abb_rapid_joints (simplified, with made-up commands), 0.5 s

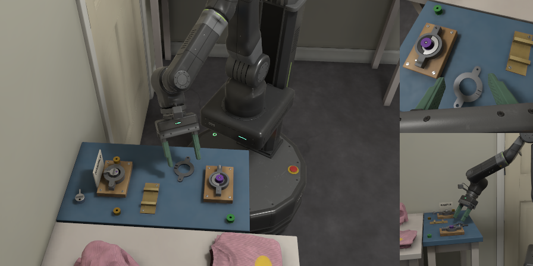R joints 2 20 98 42 47 101, 518 42 827, 38 47 -80, 78 -63 0, 71. Torso joints 253. Base. Camera 1190 514 1792, -58 -37 -72, -53 85 0
MoveAbsJ [2.1,19.9,97.5,41.7,46.6,101.5], v10, fine, tool0;
g_MoveTo 70.8;
Set_torso [253.2];
Set_base [0.0,0.0,0.0];

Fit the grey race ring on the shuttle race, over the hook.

MoveAbsJ [2.5,23.2,99.2,45.0,43.2,96.5], v80, fine, tool0;
Set_base [-0.1,0.1,0.0];
